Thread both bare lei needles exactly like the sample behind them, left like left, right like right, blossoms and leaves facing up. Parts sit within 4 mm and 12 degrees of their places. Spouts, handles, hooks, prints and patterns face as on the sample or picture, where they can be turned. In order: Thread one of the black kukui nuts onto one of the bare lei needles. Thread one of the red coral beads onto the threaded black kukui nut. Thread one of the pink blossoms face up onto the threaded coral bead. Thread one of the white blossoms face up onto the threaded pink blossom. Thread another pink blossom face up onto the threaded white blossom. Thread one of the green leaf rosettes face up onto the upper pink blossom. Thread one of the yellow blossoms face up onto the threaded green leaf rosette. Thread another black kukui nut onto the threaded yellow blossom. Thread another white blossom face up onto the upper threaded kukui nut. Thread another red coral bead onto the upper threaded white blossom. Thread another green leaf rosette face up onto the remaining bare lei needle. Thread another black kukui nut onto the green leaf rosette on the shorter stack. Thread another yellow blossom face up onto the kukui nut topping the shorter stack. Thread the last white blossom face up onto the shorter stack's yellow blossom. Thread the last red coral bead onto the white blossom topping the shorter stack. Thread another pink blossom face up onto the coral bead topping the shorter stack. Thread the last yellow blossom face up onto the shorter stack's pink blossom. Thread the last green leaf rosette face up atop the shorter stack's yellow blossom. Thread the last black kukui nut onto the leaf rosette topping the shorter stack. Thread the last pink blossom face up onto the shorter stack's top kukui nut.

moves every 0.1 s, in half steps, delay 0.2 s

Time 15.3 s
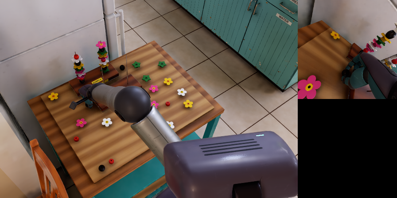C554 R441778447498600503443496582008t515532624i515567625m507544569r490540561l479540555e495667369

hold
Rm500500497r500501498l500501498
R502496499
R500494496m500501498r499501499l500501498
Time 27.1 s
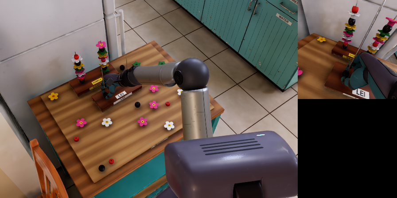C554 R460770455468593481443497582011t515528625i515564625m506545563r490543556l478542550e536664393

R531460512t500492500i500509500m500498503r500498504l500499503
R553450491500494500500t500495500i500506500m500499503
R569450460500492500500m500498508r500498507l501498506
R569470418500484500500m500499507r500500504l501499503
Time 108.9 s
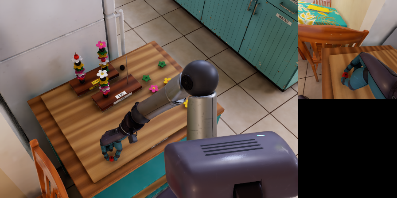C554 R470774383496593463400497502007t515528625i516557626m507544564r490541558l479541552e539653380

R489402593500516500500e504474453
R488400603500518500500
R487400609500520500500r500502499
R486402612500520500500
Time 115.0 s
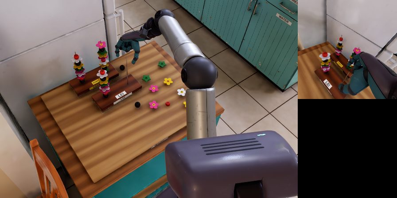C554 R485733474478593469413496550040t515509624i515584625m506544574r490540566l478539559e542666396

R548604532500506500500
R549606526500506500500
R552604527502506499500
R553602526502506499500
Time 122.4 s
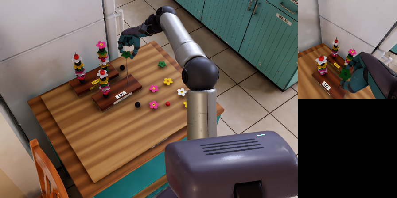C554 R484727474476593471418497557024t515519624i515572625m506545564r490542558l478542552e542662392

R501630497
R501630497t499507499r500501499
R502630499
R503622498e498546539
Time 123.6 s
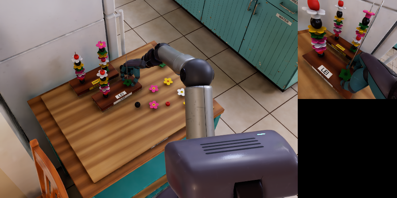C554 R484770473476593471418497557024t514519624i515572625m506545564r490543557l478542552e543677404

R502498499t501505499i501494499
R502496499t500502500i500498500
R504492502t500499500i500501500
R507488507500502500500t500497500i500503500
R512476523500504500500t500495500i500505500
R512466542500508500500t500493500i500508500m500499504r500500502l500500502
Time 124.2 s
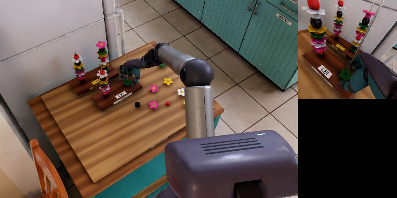C554 R484769474476593471418497557026t514518624i515573625m506545564r490543557l478542552e543677404

R496472573500512500500t501496500m500499507r501497504l500498505
R475486597500516500500m500499507r500499503l500499504
R459504609500516500500m500500505r500500502
R455516610502518499500m500500503r500500502l501499503
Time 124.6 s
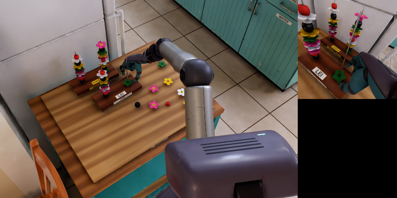C554 R485765481475593472421497561035t514512624i515581625m506543570r490541560l478540555e541681407

R460524592503516501500
R468528571503514501500r500500502l501499503
R480526548501510502500r500500502
R486520527501508502500r500500502
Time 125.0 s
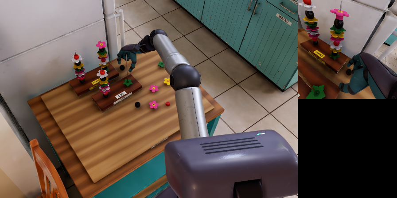C554 R478768498473593474426497567036t514512624i515582625m506543574r490541563l479539558e534698414

Rr500500502
hold
R500500500r500499501
hold
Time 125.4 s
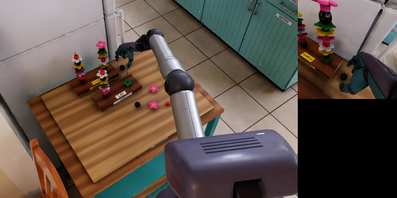C554 R476771503471593475429496570036t515512624i515582625m506543574r490541565l479539560e533704415

hold
hold
R501516497t500505500i500495500
R501532497
R501538497t500505500i500495500
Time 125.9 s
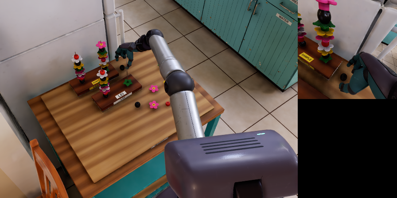C554 R476772503471593476429496571034t515513624i515580625m506543574r490540566l479539560e533704415

R501532497t500504500i500495500
Rt500504500i500495500
Rt500504500i500494500
R501502497t500504500i500494500
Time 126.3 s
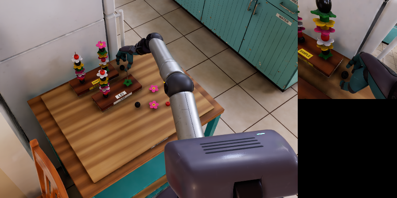C554 R476777503471593476429496570025t515519624i515574626m506543574r490540566l479539560e533707416

Rt500504500i500494500
Rt500504500i500494500
Rt500504500i500494500
Rt500504500i500494500
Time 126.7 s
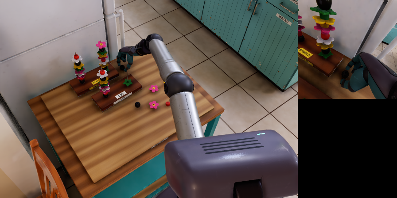C554 R476778503471593476429496571016t515524624i515567626m506543574r490540566l479539560e533707416

Rt500504500i501494500
Rt500501500i500498500
Rt501505499i501494498r500500499l500500499
Rt501509498i502490497m500500497r500500497l500500497
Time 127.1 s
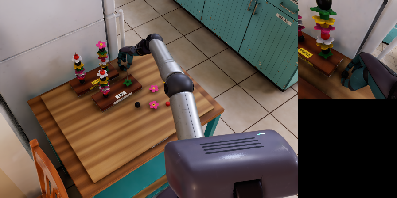C554 R476778503471593476429496571012t515526625i515562626m506543574r490540566l479539560e533707416

Rl501500497
Rt501510497i501491497m500500497r500500497
Rm500500497r500500497l501501497
R501490494t501510498m500500497r500500497
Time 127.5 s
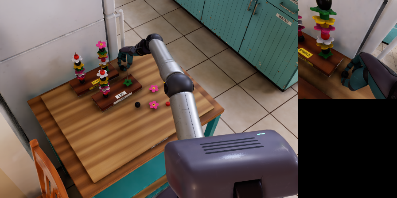C554 R476778503471593476429496571011t515527624i516561626m506543571r490540563l479539557e533707416

R504480491
R507458484m500500497r500500497l500500498
R510438475
R512414467m500500497r500501498l500500498
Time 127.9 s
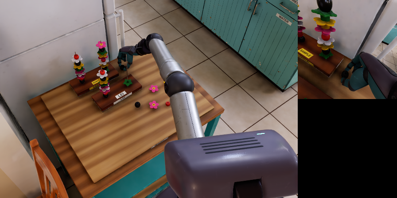C554 R476775502471593476429496571011t515527624i515561625m506544568r490540560l479540554e533704415

R517394459
R518380454m500501497r499501499l500501499
R521372450e508394448
R520370448r500501499l500501499
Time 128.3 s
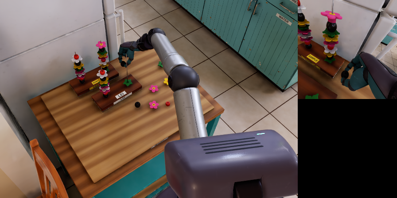C554 R478761497471593476429496571011t515527624i515561625m507544564r490541557l479540552e536689410

R520368448
R521368450499498498500
R524368450r499501499l500501499
R521372447
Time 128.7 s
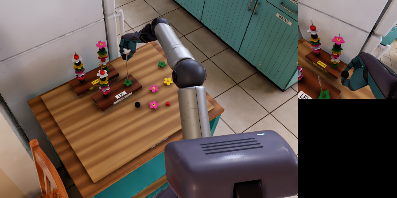C554 R481741490471593476429496571011t515527624i515561625m507545563r490542557l478541551e537673401

R517378443
R508402436500500500500
R502430435
R499468444
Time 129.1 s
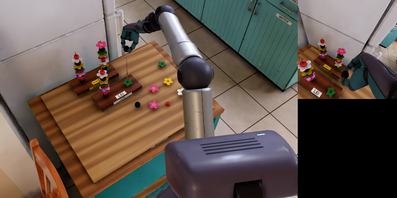C554 R484722481471593476429496570011t515527624i515561625m507545563r490542556l478542551e539662391

R500494458
R500508474
hold
hold
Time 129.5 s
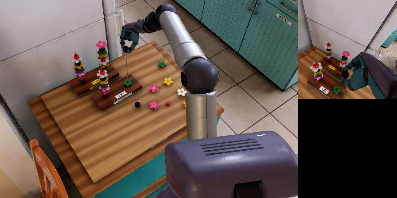C554 R484719474471593476429496570011t515527624i515561625m507545563r490542556l478542551e540656385

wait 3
R500498500
hold
R500502500
R500508500
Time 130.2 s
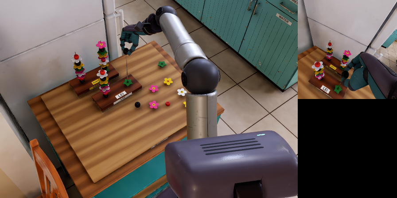C554 R484719474471593476429496570011t515527624i515561625m507545563r490542556l478542551e540656385

R502512499
R501514497
hold
hold
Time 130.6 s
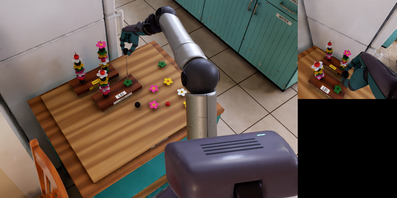C554 R483720474471593476429496570011t515527624i515561625m507545563r490542556l478542551e540657385

hold
hold
R502528499
R502558499
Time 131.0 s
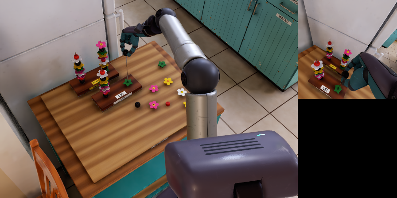C554 R483722474471593476429496570011t515527624i515561625m507545563r490542556l478542551e540657385

R502600499
R502626499
R501644497
R501648497
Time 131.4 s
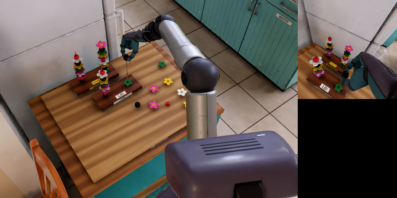C554 R483734474471593476429496570011t515527624i515561625m507545563r490542556l478542551e541659388

R501642497
R501626497
R501600497e500542538
R501572497
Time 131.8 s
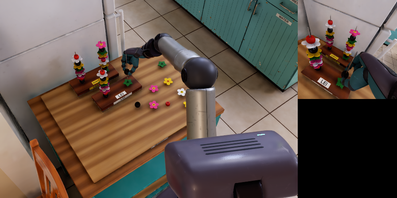C554 R483756474471593475429497570011t515527624i515561625m507545563r490542556l478542551e542666396

R502544499
hold
hold
hold
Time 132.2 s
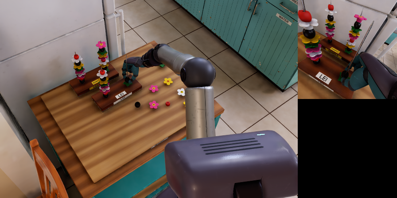C554 R483766474471593476429496570011t515527624i515561625m507545563r490542556l478542551e542671399

hold
R501498497
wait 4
R501498497
hold
hold
R501496497t501505499i501496499
R502496499t499500500i500499500
R504496502t500498500i500502500
R510496508t500496500i499504500
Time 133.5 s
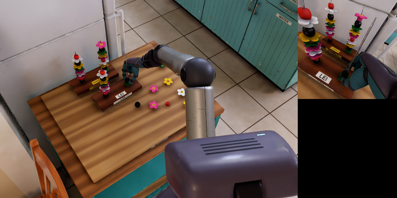C554 R483766474471593476429496570012t515527624i516562626m507545563r490542556l478542551e542670399

R525496518t501490500i500513500m500500502r500499502l500499501
R542494523t501484500i500520500m500497504r500498506l501497503
R570494523t500489500m500498507r500499505l500499504
R594496520m500499507l500499503
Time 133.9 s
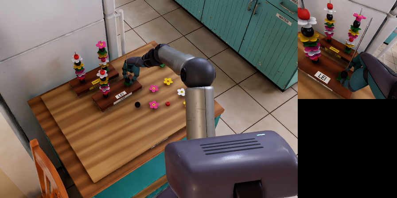C554 R485765475471593476429496570024t515519625i515571626m507544564r490541557l478541551e543671400

R614502514m500501506r500500502l501499505
R625506513r500500502
R631506511m500501502r500500502l501500504
R632504513r500500502
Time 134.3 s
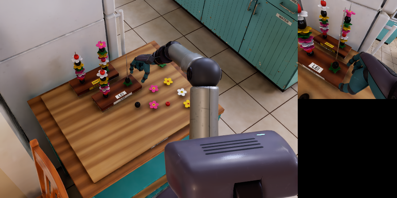C554 R500765479471593476429496570038t515511625i515583626m507543573r490541562l478539557e551672401

R625508513r500500502l500500501
R612518511r500500502
R590528508
R566534504
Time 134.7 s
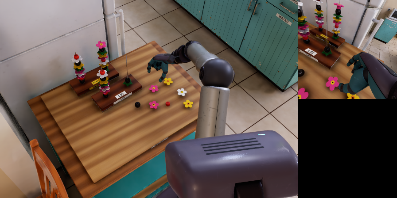C554 R520767481471593476429496570038t515510625i515583626m507544574r490541565l479539559e560675402

R542532503
R526524500e504516510
Re497510507
hold
